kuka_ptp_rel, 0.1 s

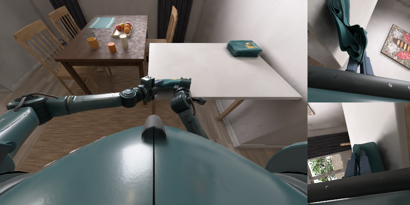R joints 6 5 -29 115 -45 -70 -49, 515 -170 886, 88 -33 -34, -36 -1 -93, 8. L joints 57 33 -89 106 163 31 6, 514 -36 887, 70 -67 -26, 35 0 94, 8. Torso joints 368. Base. Head 0 54. Camera 102 0 1285, 58 0 -81, 0 -100 0

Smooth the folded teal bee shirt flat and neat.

R: PTP_REL {A1 1.85, A2 -0.75, A3 0.51, A4 0.63, A5 1.83, A6 -2.36, A7 -2.83}
R: GRIP(5.9)
L: PTP_REL {A1 7.93, A2 -0.63, A3 -6.86, A4 0.68, A5 0.63, A6 1.27, A7 7.22}
L: GRIP(6.0)
SET_torso({t1 -1.0})
